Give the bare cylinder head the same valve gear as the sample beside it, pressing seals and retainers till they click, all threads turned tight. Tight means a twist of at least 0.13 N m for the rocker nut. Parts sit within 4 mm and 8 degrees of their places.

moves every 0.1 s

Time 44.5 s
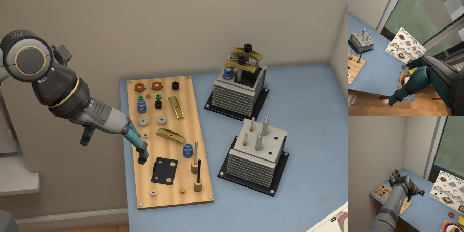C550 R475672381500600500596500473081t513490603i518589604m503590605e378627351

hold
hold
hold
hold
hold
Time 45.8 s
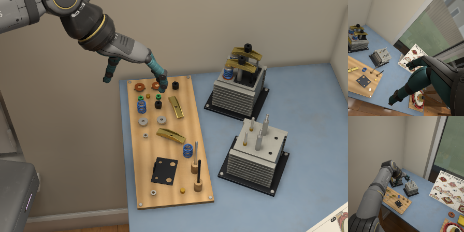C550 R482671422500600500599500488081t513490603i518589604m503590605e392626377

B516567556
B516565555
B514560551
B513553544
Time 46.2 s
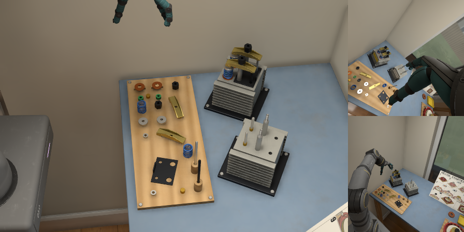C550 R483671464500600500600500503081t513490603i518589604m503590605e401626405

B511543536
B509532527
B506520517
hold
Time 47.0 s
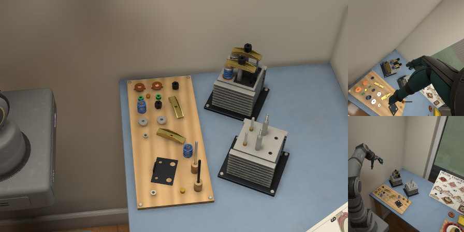C550 R481671486500600500599500512081t513490603i518589604m503590605e404626421

hold
hold
hold
Ri499500500m500492500
Ri497500500m500471494
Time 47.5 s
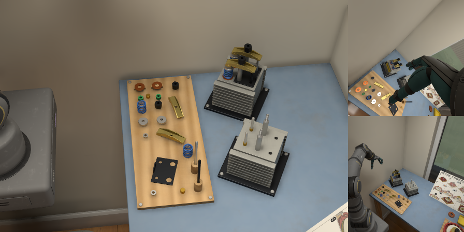C550 R481671486500600500599500512081t513490603i517589604m503585605e404626421

Ri496500500m501453476
Ri496500500m502457464
Rm502475466
hold
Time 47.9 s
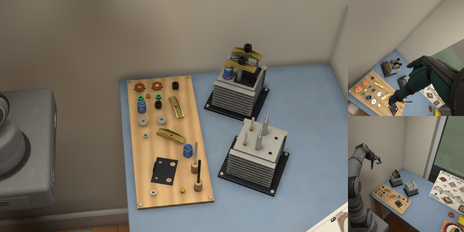C550 R481671486500600500599500512061t513490603i513588604m505537569e404626421

hold
Rm500500495
Rt500503501i500496501
R501500500500498500500t500508501i500491498
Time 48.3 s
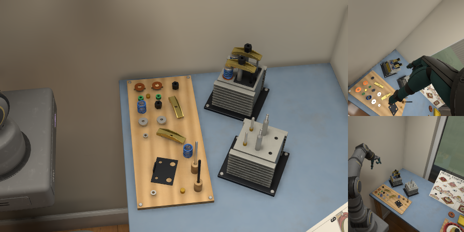C550 R481671486500600500599500512058t513491604i513585605m505537563e404626421

R500503501500496500500t500511497i500488492
R500514502500494500500t500512493i500490490
R499527504500491500500t500511487i500491487
R499539505500488500500t500510488i500490492
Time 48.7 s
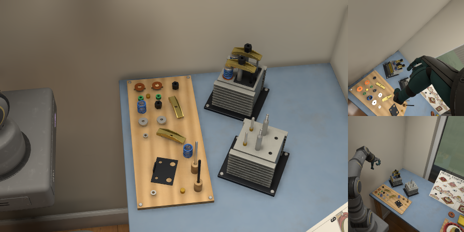C550 R481677488500600499598500520035t513506596i513570594m505537562e403626421

R499547506500486500500t500511492
R499553507501485500500t500504500i500498500
R499557507501484500500t500500499i500499500
R498559507501483500500t500503499i500498500
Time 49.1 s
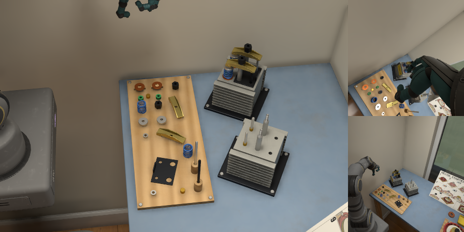C550 R480696490500600500592500538027t513512592i513565592m505537562e405626422

R498560507500482500500t501510497i502490497m500500498
R498560508500482500500t501518495i503484494m500500497
R498560508500482500500t501500500i500501500m500500501
R498560507501483500500t500495501
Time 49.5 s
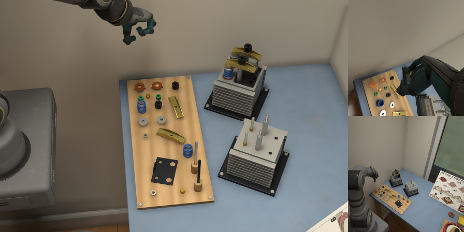C550 R479718494500600499581500558012t514522589i515556589m505537561e412627429

R498559507501483500500m500500502
R498558507501483500500i499504501
R498555507500484500500
R499550506500485500500
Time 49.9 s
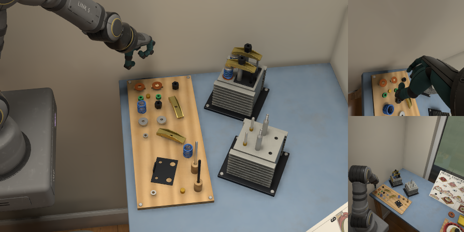C550 R478736496500600500570500572022t514516590i514563591m505537562e424631438

R499544506501487500500
R499537505501489500500
R499530503501491500500
R499522502500494500500
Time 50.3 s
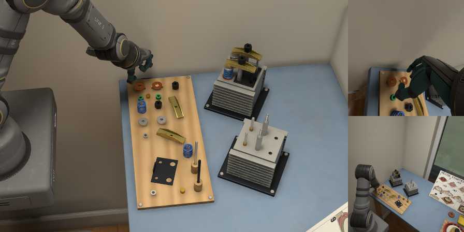C550 R478752498500600500557500582022t514516590i514563591m505537562e435638445

R500515501500496500500
R500509501
R500504500500498500500
hold
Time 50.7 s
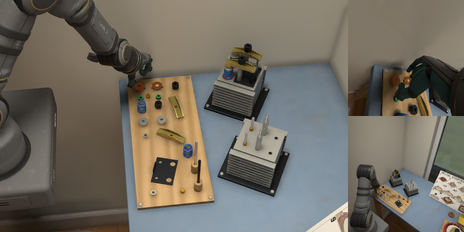C550 R477755499500600500555500584022t514516590i514563591m505537562e437641447

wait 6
R501499499
hold
hold
hold
R501506499
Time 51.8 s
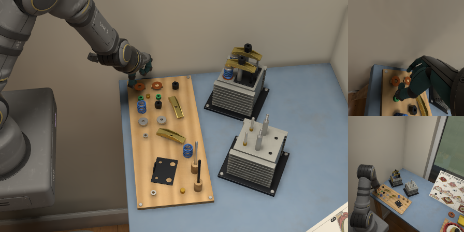C550 R478755499500600500554500584022t514516590i514563591m505537562e438641446

R501512499
R500517499
R500518499
R500516499
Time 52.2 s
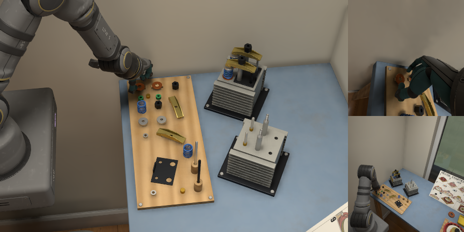C550 R478761498500600500554500584022t514516590i514563591m505537562e439644449

R500512499
hold
R501502499
hold
hold
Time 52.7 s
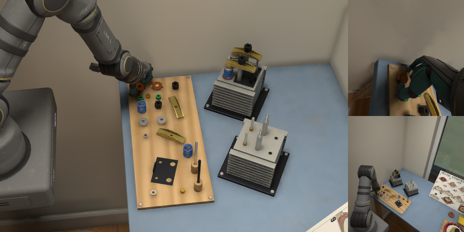C550 R478764499500600500554500584022t514516590i514563591m505537562e441646451

hold
Rt500503500i500498500
Rt500505500i500495500
hold
Ri500495500
Rt500502500i500495500
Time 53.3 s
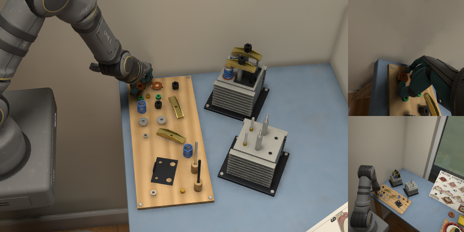C550 R478764499500600500554500584015t514520590i514558591m505537562e441646451

Ri501495500
Ri500499500
Rt500500499i500499499m500500499
Rt500502499i500498499m500500497
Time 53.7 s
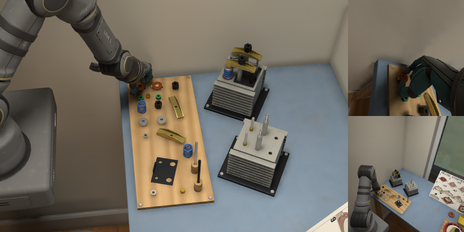C550 R478763499500600500554500584014t514520591i514556591m505537562e441646451

R500500499
Rt501503499i501496499m500500497
Rt501503499m500500497
Ri501495499
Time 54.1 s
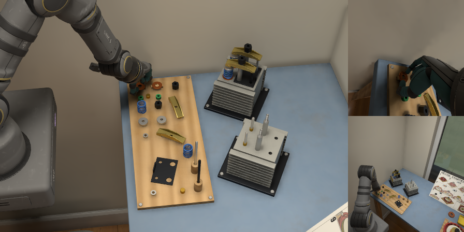C550 R478763499500600500554500584013t514521590i515556591m505537558e440646451

Rm500500497
hold
R501496499
R503491497500501500500m500500498
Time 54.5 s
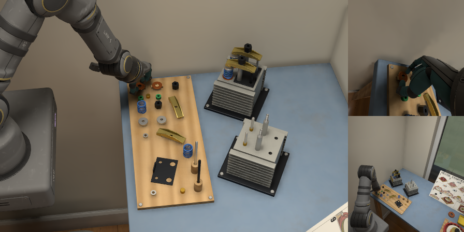C550 R478763498500600500554500584012t515522591i515556592m505537556e440646451

R508487493500503500500
R514486488500505500500
R522487483501508501500
R528487478500510501500
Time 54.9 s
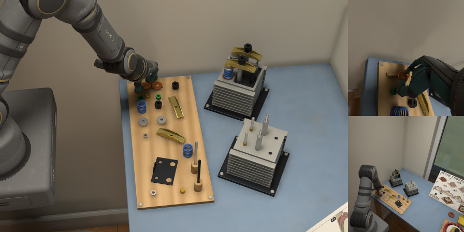C550 R482759495500600500559500581012t515522591i515556592m505537554e440643447

R534486473500513500500
R537485470500516500500
R540483468500519500500
R541483467500520500500
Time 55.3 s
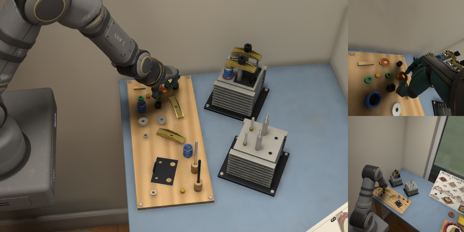C550 R496753484499600500575500566012t515522591i515556592m505537554e442641440

R539483468500521500500
R537483470500522499500
R534484472500522499500
R531485475500522500500
